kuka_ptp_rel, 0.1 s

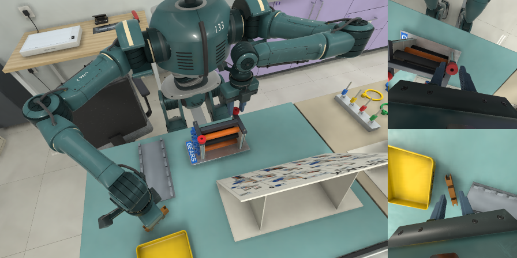R joints 91 52 -99 89 -89 82 100, 506 -306 67, 0 -1 -100, -90 -44 0, 31. L joints 98 28 -88 130 -81 90 -75, 287 62 150, 0 0 -100, -5 100 0, 34. Torso joints 384. Base. Camera 690 -193 661, -59 14 -80, 32 95 -7

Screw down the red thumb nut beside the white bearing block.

L: PTP_REL {A1 0.47, A2 -0.01, A3 -0.47, A4 -0.22, A5 0.21, A6 -0.42, A7 12.44}
